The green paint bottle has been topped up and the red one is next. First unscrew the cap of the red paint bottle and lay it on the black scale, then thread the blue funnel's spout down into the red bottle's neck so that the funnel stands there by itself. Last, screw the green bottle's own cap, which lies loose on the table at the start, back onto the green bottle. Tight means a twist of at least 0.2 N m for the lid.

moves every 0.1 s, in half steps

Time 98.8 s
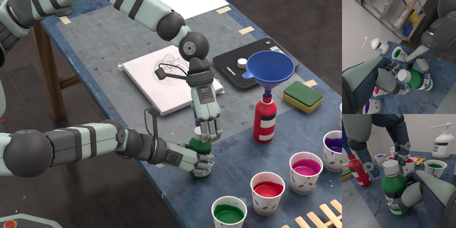C543 R509759485554559561575500434045t513508605i518565605m504566604r489565602e423694428 L510741488500600500461500592042t513488604i518433605m504433605r490433602e443667545

L498502500500404500500
L496502500500404500500
L496500500500406500500
L496500500500410500500
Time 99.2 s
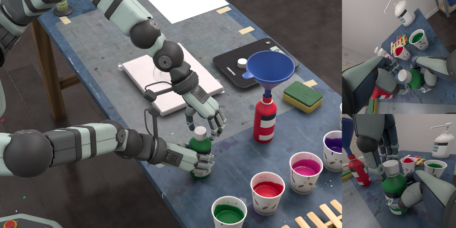C543 R509759485554559561575500434045t513508605i518565605m504566604r489565602e423694428 L510741488499600500411500545042t513488604i518433605m504433605r490433602e437658540

L496500498500438498500
L498500498500474498500
hold
hold
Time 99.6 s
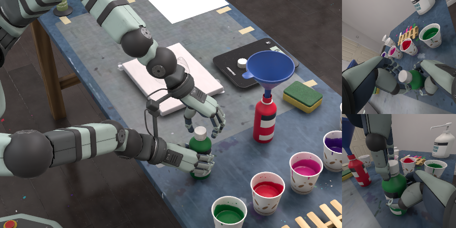C543 R509759485554559561575500434045t513508605i518565605m504566604r489565602e423694428 L510741489500600500404500527042t513488604i518433605m504433605r490433602e436657534

L496502494t500499500i500501500m500501500r500501500
L496502488t500495500i500505500m500504500r500505500
L496502488m500505500
L496500494t500495500i500505500m500505500r500505500
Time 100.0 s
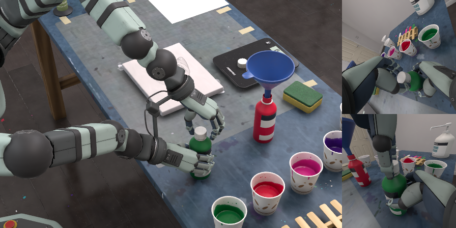C543 R509759485554558561575500434045t513508605i518565605m504566604r489565602e423694428 L510741487500600500404500527035t513485605i518437605m504437605r490437602e436658533

Lt500501500i500505500m500505500r500505500
Lt500501500i500505500m500505500r500505500
Li500505500m500505500r500505500
Li500505500m500505500r500505500
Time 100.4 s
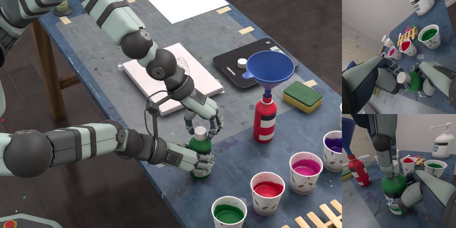C543 R509759485554559561575500434045t513508605i518565605m504566604r489565602e423694428 L510741487500600500404500527030t512486605i518443605m504443605r490443602e436657533

Li500505500m500505500r500505500
Li500505500m500505500r500505500
L496500498500508500500i500505500m500505500r500505500
L496500498500516500500i500505500m500505500r500505500
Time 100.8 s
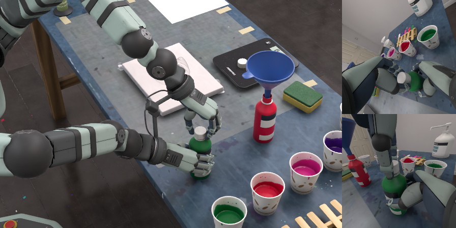C543 R509759485554559561575500434045t513508605i518564605m504566604r489565602e423694428 L510741487500600500405500531025t512486605i518448606m504449605r490449602e436657534

L496500500500528500500i500501500m500505500r500505500e521522528
L496502500500540500500t501492499i500504498m500502499r500505500
L496502500500544500500t501478495i499512495m500504497
L496500498500546500500t503467489i499519492m500507496
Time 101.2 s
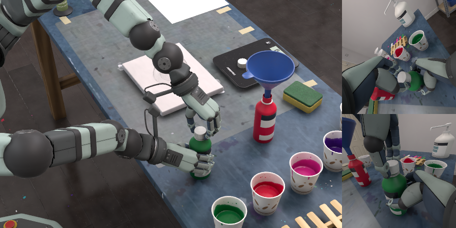C543 R509759485554559561575500434045t513508605i518564605m504566604r489565602e423694428 L510741487500600500417500556021t513483604i518448605m503451605r490454602e437659540

L496500498500546500500t503465487i499522491m500509496
L498500498500544500500t502466487i499523490m501510496r500501500
L498500500500544500500i498524489r500502500
L496500500500544500500i501525489m501510495
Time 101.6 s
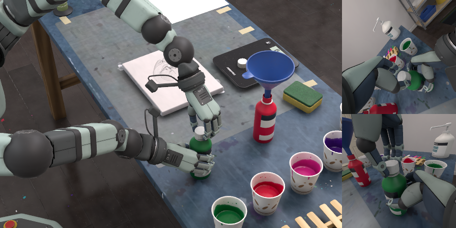C543 R509759485554559561575500434045t513508605i517565605m504566604r489565602e423694428 L510741487500600500440500580019t517481604i518447606m504451605r490456602e440662544

L496500498500544500500t498467487
Rm500488497r501495500 L496500498500544500500
L494500498500546500500
L494500498500546500500t495468487i500526488m501508496
